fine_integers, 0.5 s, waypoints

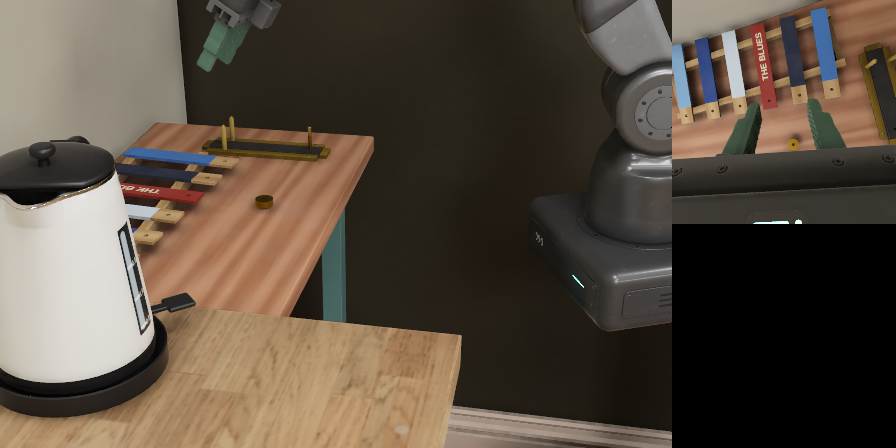R 598 -245 214, 44 -21 -87, -58 -81 -9, 46. Camera 743 1129 620, -20 -88 -44, -97 23 -2
59806,-24488,21403,28241,-9459,7702,4597

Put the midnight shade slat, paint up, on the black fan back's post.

60495,-26525,21288,27931,-7747,7596,4597
